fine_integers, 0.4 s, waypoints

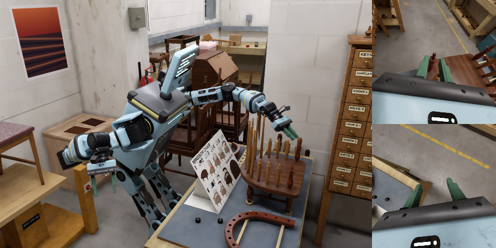R 169 -632 1055, 31 -36 -88, -77 -64 -1, 62. L 803 133 1071, 77 -38 -52, -43 -90 1, 26. Base. Camera 890 -1379 1755, -40 83 -39, 91 42 -2
16875,-63248,105450,25925,-12202,6563,6162,80347,13276,107124,24926,-5599,13945,2570,0,0,0

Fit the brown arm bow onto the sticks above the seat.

16888,-63252,105434,25923,-12208,6559,6162,78767,14017,111642,25002,-5636,13876,2570,-14,-16,0
